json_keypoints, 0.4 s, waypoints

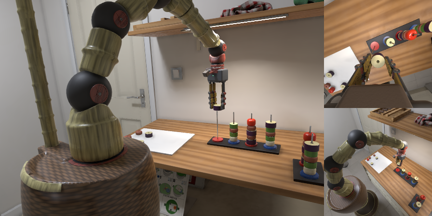R 695 -72 214, 0 1 -100, -18 -98 0, 44. Base. Camera -320 -594 482, 73 65 -23, 65 -76 -8
{"arm": {"points": [695.6, -72.9, 333.6, 701.0, -40.9, 213.8, 689.4, -103.7, 213.5]}, "base": [0.0, 0.0, 0.000]}

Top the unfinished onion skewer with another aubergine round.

{"arm": {"points": [731.2, -141.0, 334.7, 737.2, -110.3, 214.7, 725.8, -172.2, 214.8]}}
